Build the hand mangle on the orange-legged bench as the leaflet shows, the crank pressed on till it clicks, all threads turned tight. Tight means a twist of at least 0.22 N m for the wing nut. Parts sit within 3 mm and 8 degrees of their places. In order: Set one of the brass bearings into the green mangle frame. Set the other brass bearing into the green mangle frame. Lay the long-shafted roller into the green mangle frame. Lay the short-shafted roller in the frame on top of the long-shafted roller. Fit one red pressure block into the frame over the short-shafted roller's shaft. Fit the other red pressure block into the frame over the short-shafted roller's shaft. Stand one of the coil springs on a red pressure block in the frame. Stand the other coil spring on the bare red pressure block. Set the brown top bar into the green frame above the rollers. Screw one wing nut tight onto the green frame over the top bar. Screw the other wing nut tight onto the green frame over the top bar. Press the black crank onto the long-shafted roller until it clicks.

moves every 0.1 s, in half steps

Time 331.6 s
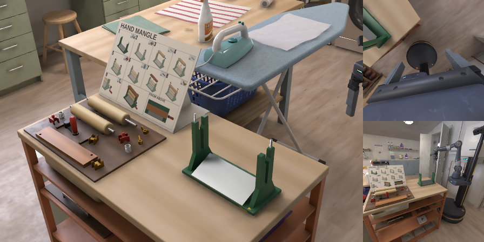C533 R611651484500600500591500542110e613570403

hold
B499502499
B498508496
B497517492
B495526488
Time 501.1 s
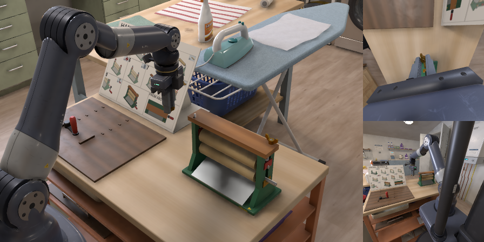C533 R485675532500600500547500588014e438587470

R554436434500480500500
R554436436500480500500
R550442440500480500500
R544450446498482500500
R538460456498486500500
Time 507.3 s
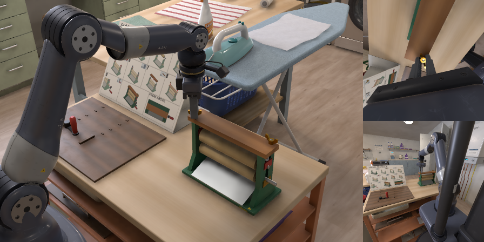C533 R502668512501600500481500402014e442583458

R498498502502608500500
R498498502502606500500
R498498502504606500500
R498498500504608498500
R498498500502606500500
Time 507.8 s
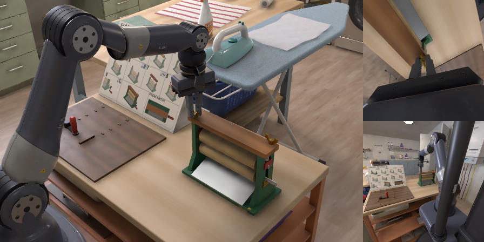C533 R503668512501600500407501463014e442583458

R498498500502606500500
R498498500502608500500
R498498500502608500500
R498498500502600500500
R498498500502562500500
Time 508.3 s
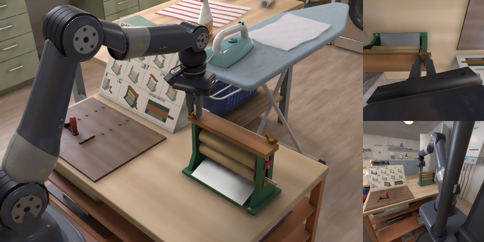C533 R503668512501600500417501556014e443583458

R498498500502522500500
hold
hold
R498498500500488500532
R498498500500468500500
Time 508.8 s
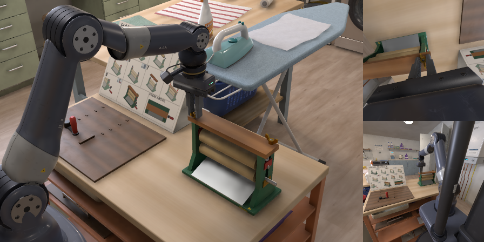C533 R503668512501600500421501561020e443583458

R498498498500436500500
R500498498500410500500
R500498498500396500500
R500500498500392500500
R498500496498394500500
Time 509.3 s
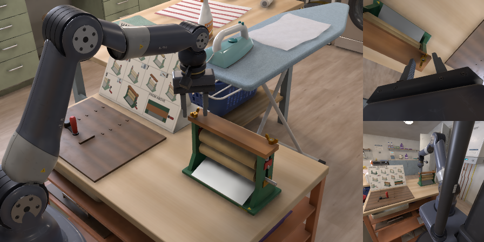C533 R503668512501600500401501485046e443583458

R498498498498392500500
R500498498500392500500
R500498498500394502500
R500498496498392500500
R498500498498394500500
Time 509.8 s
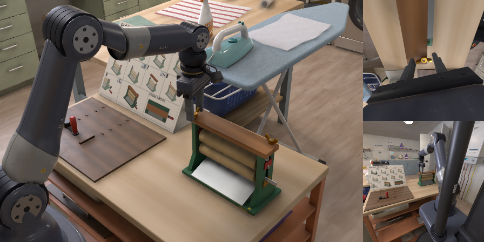C533 R503668512501600500460500408046e443583458

R498500498500394500500
R500498498500394500500
R500498498498392500500
R498498498498394500500
R498498498498394500500
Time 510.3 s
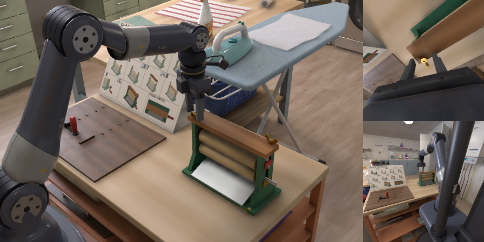C533 R503668512501600500555499417046e443583458

R500498498500392500500
R500500498500392500500
R500500496498392500500
R498498498498392500500
R498498498498394500500
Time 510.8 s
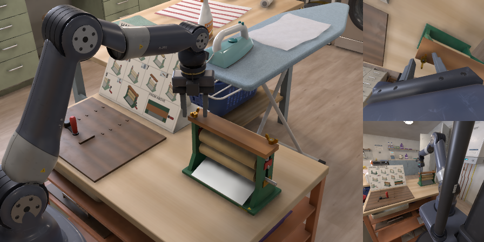C533 R503668512501600500600499502046e442583458

R500498498498394500500
R500498498500394500500
R500500498500392502500
R498498498498394500500
R498498498498394500500
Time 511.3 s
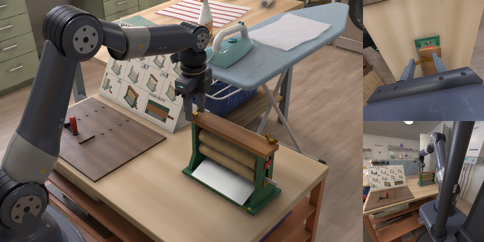C533 R503668512501600500553500585046e443583458

R498498498500392500500
R500500496500392500500
R500500498500396500500
R500498498500412500500
R500498498500434500460
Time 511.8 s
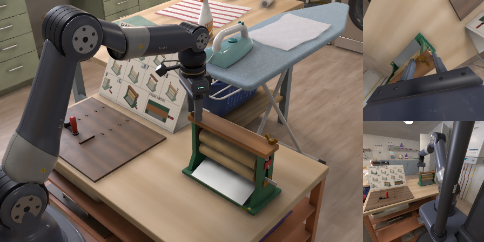C533 R503668512501600500462500592046e443583458

R498498498500462500460
R498498498500486500460
hold
hold
hold
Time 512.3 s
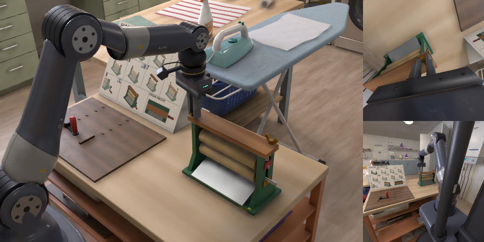C533 R503668512501600500446500584014e442583458

hold
R500500498500544500500
R500500498500588500500
R500500498502604500500
R500500498502606500500
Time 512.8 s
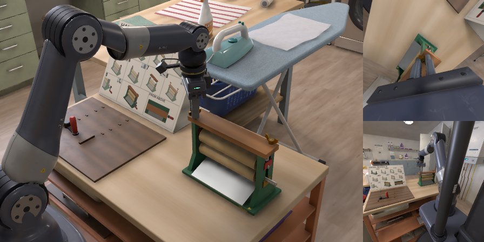C533 R503668512501600500495500600013e443583458

R500500498500606500500
R500500498500606500500
R500500498502606500500
R500500498502606500500
R500500498502606500500
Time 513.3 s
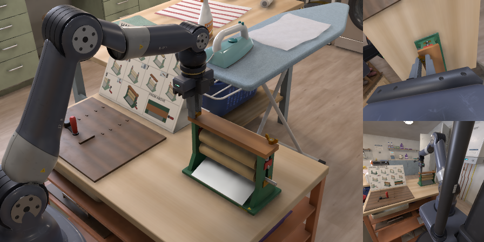C533 R503668512501600500581499559013e443583458

R500500498500606500500
R498500498500606500500
R498500498502608500500
R498500498502608500500
R498500496502606500500
